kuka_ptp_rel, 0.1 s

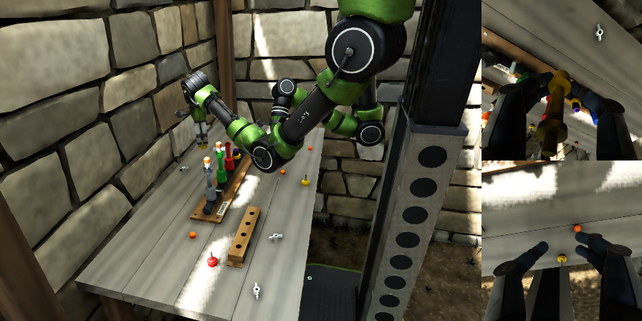R joints -7 -19 141 41 -108 118, 310 -128 917, 0 -2 -100, -6 -100 2, 41, tips 0 -30 145, 12 29 146, -12 29 146. L joints -26 30 90 22 -89 148, 592 -70 973, -2 4 -100, 44 -90 -4, 23, tips 0 19 144, 12 -20 146, -12 -21 146. Torso joints 621. Base. Camera 133 889 1476, 27 -83 -50, -96 -28 -5

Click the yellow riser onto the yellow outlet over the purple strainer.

R: PTP_REL {A1 -1.43, A2 -1.78, A3 0.16, A4 0.37, A5 -0.28, A6 -2.91}
R: GRIP(41.4)
L: PTP_REL {A1 -2.41, A2 -0.31, A3 0.12, A4 -1.10, A5 0.87, A6 1.63}
L: GRIP(7.8)
